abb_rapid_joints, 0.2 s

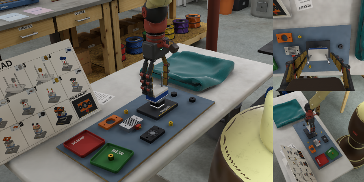R joints 30 30 32 84 1 35 -23, 553 -298 107, 0 0 -100, -12 -99 0, 90. Torso joints 248. Camera 4 551 631, 53 -70 -47, -81 -58 -6
MoveAbsJ [29.9,29.7,31.7,83.8,0.5,34.6,-23.3], vmax, fine, tool0;
g_MoveTo 90.5;
Set_torso [248.0];

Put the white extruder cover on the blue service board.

MoveAbsJ [29.9,29.9,32.0,83.9,0.5,33.8,-23.3], vmax, fine, tool0;
